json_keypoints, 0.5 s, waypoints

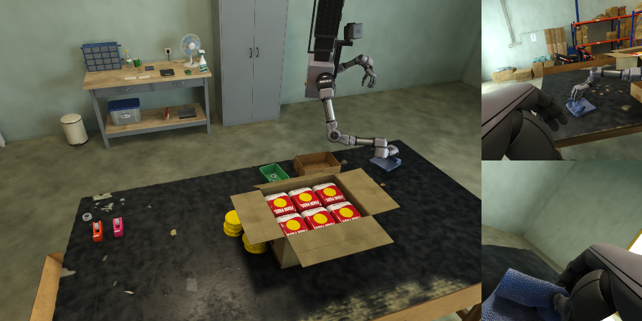R 555 -313 64, 33 42 -85, 57 62 53, 2, tips 17 47 119, 22 64 126, 5 63 126, -11 55 122, -30 56 109. L 400 239 357, -28 -44 -85, -59 78 -21, 48, tips 15 -15 124, 23 -78 125, 5 -78 125, -14 -78 122, -35 -79 110. Base. Camera -169 -2320 1340, -14 80 -59, 98 18 0
{"right": {"points": [515.9, -363.0, 165.5, 548.7, -319.4, 58.0, 561.2, -305.8, 69.6], "thumb": [16.9, 46.9, 119.4], "index": [22.0, 64.3, 126.0], "middle": [5.0, 63.1, 126.2], "ring": [-11.5, 55.4, 122.0], "little": [-29.9, 55.9, 109.2]}, "left": {"points": [433.7, 292.6, 459.4, 380.3, 265.7, 350.0, 420.2, 213.1, 364.3], "thumb": [14.8, -15.5, 124.1], "index": [23.3, -78.0, 125.1], "middle": [5.0, -78.0, 125.0], "ring": [-13.6, -78.2, 122.1], "little": [-34.8, -79.2, 109.8]}, "base": [0.0, 0.0, 0.000]}

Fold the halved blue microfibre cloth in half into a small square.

{"right": {"points": [504.2, -375.6, 137.5, 542.1, -326.4, 34.3, 553.2, -314.5, 46.0], "thumb": [20.7, 72.8, 103.8], "index": [20.0, 38.8, 115.5], "middle": [5.0, 48.2, 119.3], "ring": [-11.7, 55.3, 121.7], "little": [-30.1, 55.6, 109.2]}, "left": {"points": [433.3, 292.6, 459.4, 380.0, 265.7, 350.0, 419.7, 213.3, 364.3], "thumb": [14.8, -15.3, 124.1], "index": [23.4, -78.1, 125.1], "ring": [-13.7, -78.3, 122.1], "little": [-34.7, -79.3, 109.8]}, "base": [-0.2, 0.0, 0.001]}
